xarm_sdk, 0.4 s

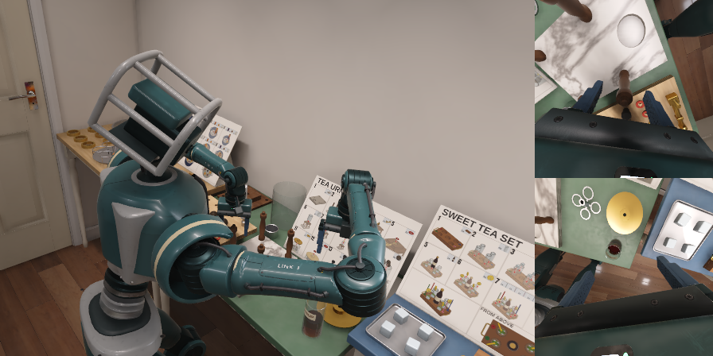R 439 -233 285, 0 1 -100, 67 -74 0, 110. L 340 183 122, 0 0 -100, -84 54 0, 71. Base. Camera -192 -808 907, 49 74 -45, 85 -52 7
right.set_servo_cartesian([438.9, -233.0, 285.4, -179.9, -0.4, 42.2])
right.set_gripper_position(850)
left.set_servo_cartesian([339.6, 182.7, 122.2, -180.0, 0.1, -122.7])
left.set_gripper_position(552)
base.move(0.0, 0.0, 0.0)

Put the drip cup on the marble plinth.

right.set_servo_cartesian([439.1, -232.9, 285.4, -179.9, -0.4, 42.2])
left.set_servo_cartesian([339.4, 182.7, 149.6, -179.9, 0.2, -122.7])
